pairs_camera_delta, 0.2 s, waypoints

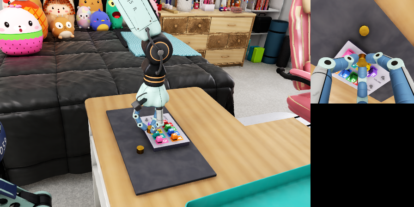R -15 72 771, -7 87 48, -52 -45 73, 15, tips 0 -16 145, 13 8 146, -13 8 146. Base. Camera 517, 7 -87 -49

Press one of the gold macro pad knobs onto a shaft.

position x=-7 y=-32 z=+56 rotation rx=+0.6 ry=-7.8 rz=-4.4 grip=-15 thumb thumb_x=+0 thumb_y=+20 thumb_z=-11 index index_x=-25 index_y=-15 index_z=-17 middle middle_x=+25 middle_y=-15 middle_z=-17 | base forward=+0 left=+0 turn_left=+0.0
